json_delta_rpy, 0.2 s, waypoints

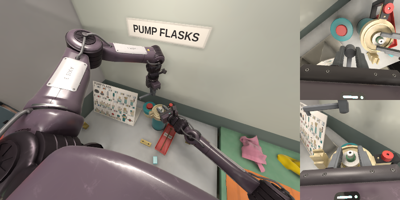R 529 125 261, 57 74 -34, 79 -61 1, 36. L 585 212 330, 1 0 -100, -61 -80 -1, 25. Camera 127 32 847, 58 26 -77, 40 -92 0

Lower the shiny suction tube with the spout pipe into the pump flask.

{"right": {"position": {"x": 0.4, "y": 0.3, "z": 0.5}}, "left": {"position": {"x": -0.1, "y": 0.0, "z": -0.3}, "grip": 0.16}}
